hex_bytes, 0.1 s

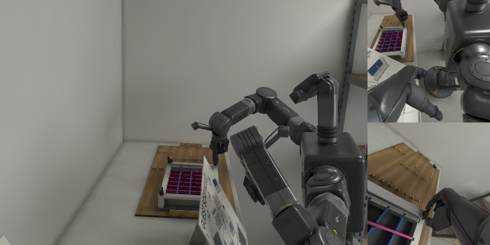R 155 566 1535, -1 100 0, 14 0 99, 7, tips 5 31 123, 17 61 125, 7 44 72, -10 40 65, -22 39 58. L 275 459 939, 55 81 -19, 10 -30 -95, 96, tips 15 12 123, 21 -106 124, 4 -106 125, -13 -107 122, -28 -104 102. Base. Camera 659, 1 25 97, 100 -4 0

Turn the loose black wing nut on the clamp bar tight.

8007FA7FE8057FD5C8E8F800800800800800800800800800800800800800800800800805802800800800000800800800800800800800800800800800800800800800800800800
